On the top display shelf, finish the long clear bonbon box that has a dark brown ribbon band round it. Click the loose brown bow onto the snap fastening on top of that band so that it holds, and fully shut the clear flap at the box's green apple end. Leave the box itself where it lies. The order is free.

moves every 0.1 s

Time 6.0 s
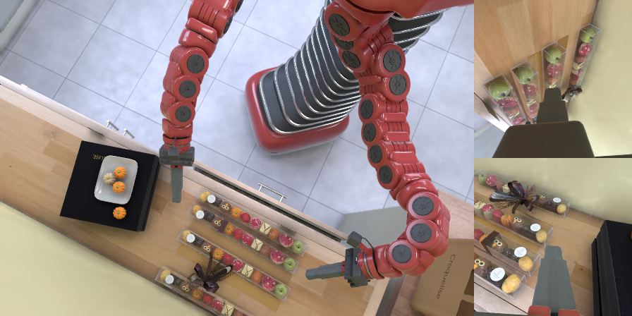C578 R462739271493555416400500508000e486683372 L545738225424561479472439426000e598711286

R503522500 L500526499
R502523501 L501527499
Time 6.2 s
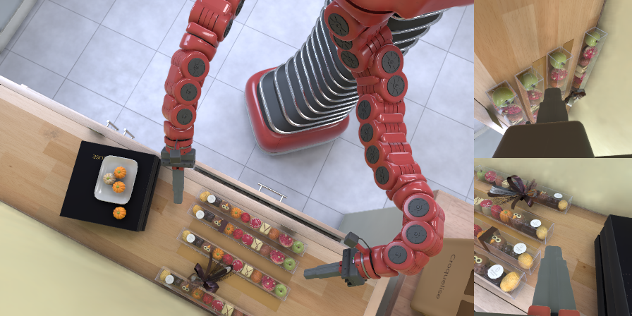C578 R462741271493555416400500508000e486687371 L544741225424561479472439426000e597714286

R502524501 L502527499
R502524501 L501526500500501499500
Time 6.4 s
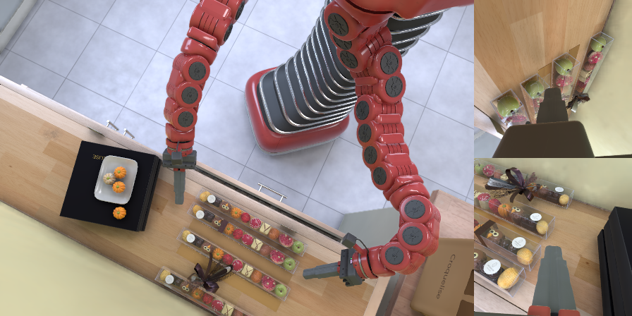C578 R462747271493555417400500508000e486691371 L545747224424561479472439426000e597717287

R503522500 L500526501
R504520500500501500500 L499523502
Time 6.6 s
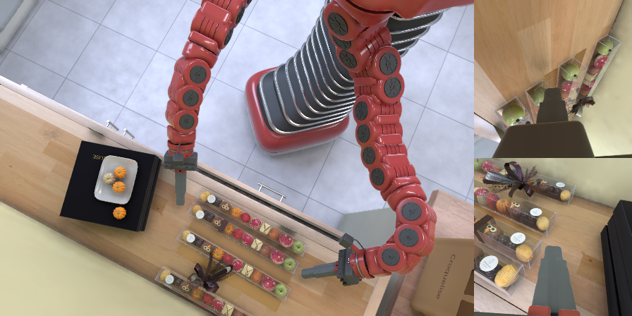C578 R462751270493554416400500508000e487694371 L545751224424562480471440426000e596719287

R504518500 L498520502
R506512499 L495514504
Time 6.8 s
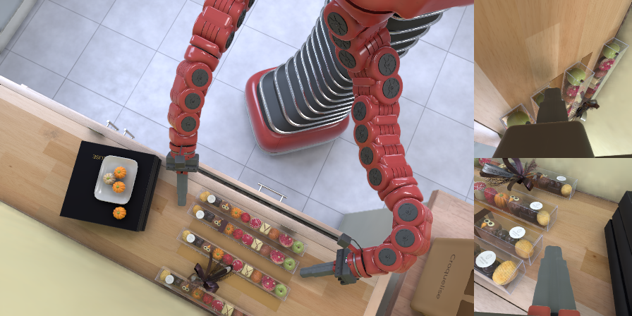C578 R463754270493555417400500509000e487698370 L544755224424562480471440426000e596721287

R508506498 L493509505
R510502497 L491504507
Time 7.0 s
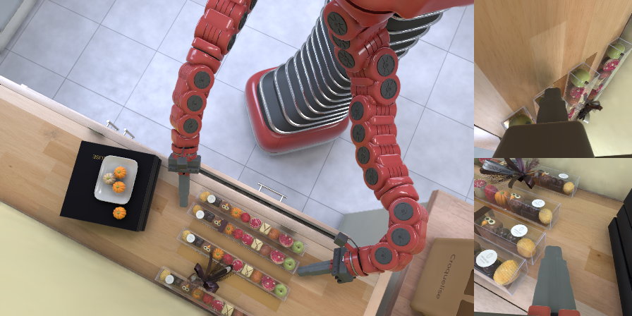C578 R464755270493555417400500509000e488699370 L543757225424562480471440426000e594723287

R510500497 L491500507
R510499497 L491498507
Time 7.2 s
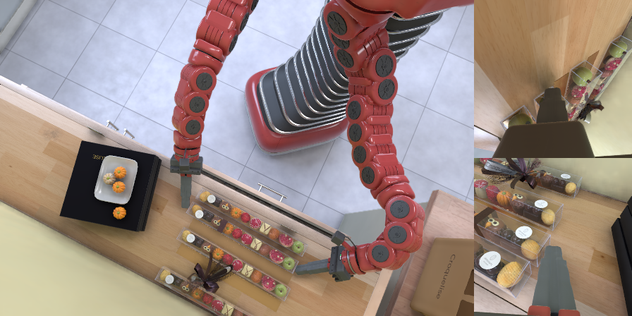C578 R465755269492555417400500509000e489699369 L542757226424562479471440426000e592725288

R510498497 L490498507
R512498497 L488499507
